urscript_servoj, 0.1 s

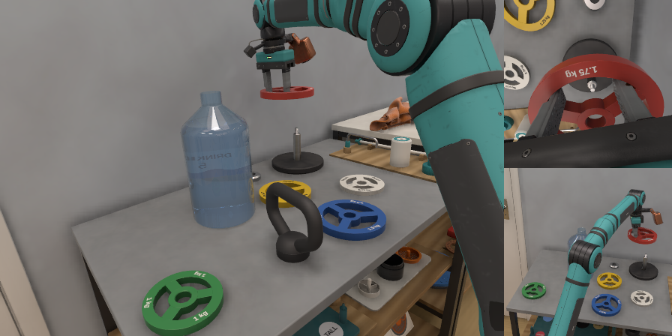R joints -4 27 59 -4 91 62, 927 52 264, 5 -7 -100, 85 53 1, 60. Base. Camera -13 358 394, 91 -20 -35, -24 -97 -7
servoj([-0.0779, 0.4656, 1.0366, -0.0700, 1.5888, 1.0867])
rq_move(117)
set_base([0.000, 0.000, 0.0000])

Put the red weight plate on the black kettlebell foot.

servoj([-0.0488, 0.4781, 1.1177, -0.0939, 1.4822, 1.0921])
rq_move(79)
set_base([0.000, 0.000, 0.0001])
